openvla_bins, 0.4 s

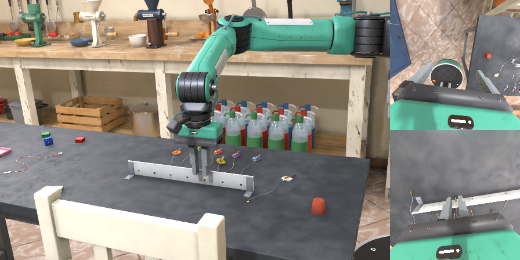R 14 97 1099, 7 94 34, -91 -8 40, 16. L 420 -28 810, 6 94 33, -85 -12 50, 110. Camera 506, -6 -94 -33

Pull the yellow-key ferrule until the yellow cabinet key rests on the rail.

131 145 138 128 128 129 37 128 128 128 128 128 128 255
